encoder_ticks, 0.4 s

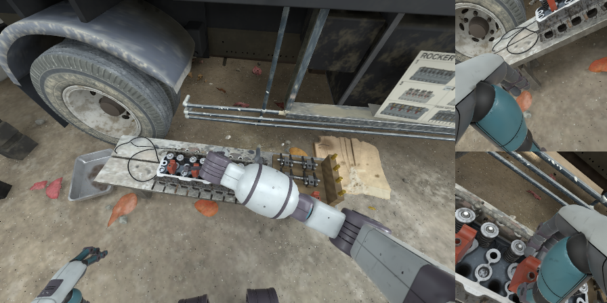R joints 62 24 -58 111 -3 -93 73, 643 -9 496, 0 -1 -100, 96 -26 0, 43, tips 21 26 153, 34 89 154, 9 89 154. L joints -28 31 25 135 30 -37 10, 282 423 493, 0 0 -100, -100 0 0, 119, tips 21 13 152, 30 -130 154, 6 -130 154. Torso joints 253. Base. Head -6 55. Camera 258 -7 1188, 57 -6 -82, -10 -100 0
2750,2319,1387,3307,2017,994,2879,43,21,26,153,34,89,154,9,89,154,1726,2397,2330,3583,2392,1623,2162,119,21,13,152,30,-130,154,6,-130,154,253,0,0,2048,1983,2677

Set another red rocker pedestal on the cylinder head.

2747,2317,1386,3303,2013,1000,2881,28,23,55,145,32,75,151,9,75,149,1725,2397,2330,3583,2393,1624,2162,119,21,13,152,30,-130,154,6,-130,154,253,0,0,2048,1983,2677
